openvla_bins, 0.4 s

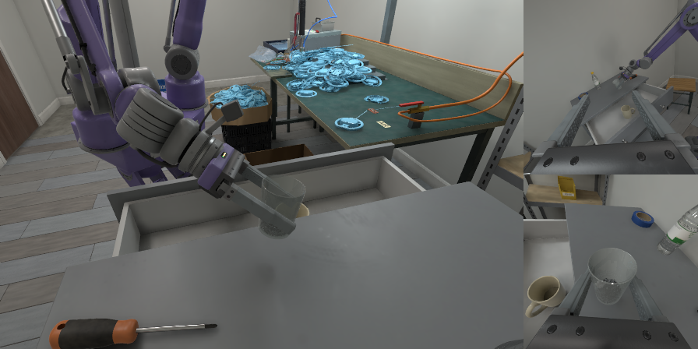R 39 57 440, 82 55 15, -14 45 -88, 59. L 179 -515 745, -25 68 -68, -92 4 38, 80. Camera 1226, -4 -83 -56

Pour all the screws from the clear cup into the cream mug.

114 111 168 106 95 166 176 128 128 128 128 128 128 255
